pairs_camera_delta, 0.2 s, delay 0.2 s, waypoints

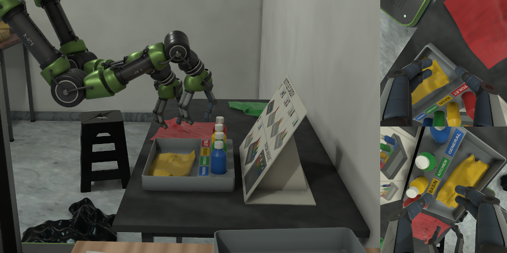R 24 -28 1585, 0 95 31, -87 15 -47, 44, tips 0 -31 146, 12 30 147, -12 30 146. L -65 -16 1773, 1 95 31, 82 -18 54, 44, tips 0 31 146, 12 -30 147, -12 -30 147. Base. Camera 654, 0 -95 -32

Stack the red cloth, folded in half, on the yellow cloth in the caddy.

R: position x=+27 y=-29 z=+32 rotation rx=+0.5 ry=-10.1 rz=-3.5 grip=-1 thumb thumb_x=+0 thumb_y=+0 thumb_z=+0 index index_x=+0 index_y=+0 index_z=+0 middle middle_x=+0 middle_y=+0 middle_z=+0 | L: position x=-7 y=+1 z=+16 rotation rx=+0.3 ry=-7.9 rz=-2.0 grip=-1 thumb thumb_x=+0 thumb_y=+0 thumb_z=+0 index index_x=+0 index_y=+0 index_z=+0 middle middle_x=+0 middle_y=+0 middle_z=+0 | base forward=+0 left=+0 turn_left=+0.0
